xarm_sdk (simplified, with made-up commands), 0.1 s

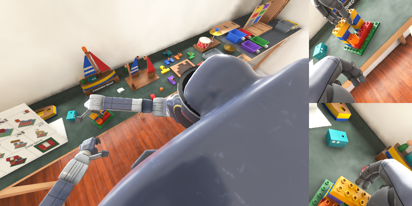R 554 -21 85, 2 2 -100, 99 15 3, 44, tips 14 18 124, 24 76 125, 6 76 125, -10 42 59, -22 40 54. L 379 99 44, 0 0 -100, -91 42 0, 42, tips 15 -18 124, 24 -75 125, 6 -76 125, -10 -41 66, -21 -39 60. Base. Camera 79 -48 725, 34 -37 -87, -73 -68 0
right.set_servo_cartesian([554.4, -21.0, 85.1, 178.6, -1.0, 98.5])
right.set_gripper_position(387)
right.move_thumb(14.4, 17.6, 124.4)
right.move_index(23.6, 76.3, 125.3)
right.move_middle(5.6, 76.3, 124.7)
right.move_ring(-9.9, 41.7, 59.0)
right.move_little(-22.0, 40.3, 53.7)
left.set_servo_cartesian([379.1, 98.6, 44.5, -179.9, 0.1, -114.8])
left.set_gripper_position(373)
left.move_thumb(15.2, -18.1, 124.0)
left.move_index(23.5, -74.9, 125.3)
left.move_middle(6.4, -75.6, 124.7)
left.move_ring(-9.7, -40.6, 65.8)
left.move_little(-21.0, -39.4, 59.8)
base.move(0.0, 0.0, 0.0)

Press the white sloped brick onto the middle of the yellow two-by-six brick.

right.set_servo_cartesian([554.6, -21.1, 86.0, 178.5, -1.1, 98.5])
right.set_gripper_position(377)
right.move_thumb(14.9, 17.4, 124.4)
right.move_index(23.6, 76.0, 125.3)
right.move_middle(6.1, 74.9, 125.6)
right.move_ring(-9.9, 41.1, 63.1)
right.move_little(-20.9, 39.3, 57.4)
left.set_servo_cartesian([379.2, 98.6, 44.3, -179.9, 0.1, -114.7])
left.set_gripper_position(376)
left.move_thumb(15.3, -18.2, 124.0)
left.move_index(23.4, -75.2, 125.3)
left.move_middle(6.5, -76.1, 124.7)
left.move_ring(-9.7, -40.6, 65.6)
left.move_little(-21.7, -39.5, 59.4)
base.move(-0.1, 0.0, 0.0)
